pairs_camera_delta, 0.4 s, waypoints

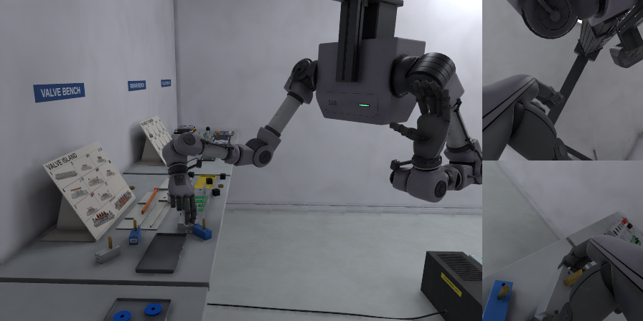R -177 181 1123, -1 97 24, 34 23 -91, 64, tips 15 8 124, 24 87 125, 5 87 125, -12 42 56, -28 39 51. L 389 -128 796, -71 -53 -46, -57 82 -7, 96, tips 15 12 123, 26 -105 124, 5 -106 125, -16 -106 122, -40 -102 103. Base. Camera 545, 1 -97 -24

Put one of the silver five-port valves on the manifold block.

R: position x=-60 y=-29 z=+114 rotation rx=-0.2 ry=+24.0 rz=+5.7 grip=-15 thumb thumb_x=+2 thumb_y=+28 thumb_z=-4 index index_x=-1 index_y=-14 index_z=-1 middle middle_x=+0 middle_y=-14 middle_z=-2 ring ring_x=+0 ring_y=+0 ring_z=+0 little little_x=+0 little_y=+0 little_z=+0 | L: position x=+0 y=+0 z=+0 rotation rx=+0.1 ry=-0.1 rz=+0.1 thumb thumb_x=+0 thumb_y=+0 thumb_z=+0 index index_x=+0 index_y=+0 index_z=+0 middle middle_x=+0 middle_y=+0 middle_z=+0 | base forward=+0 left=+0 turn_left=+0.0
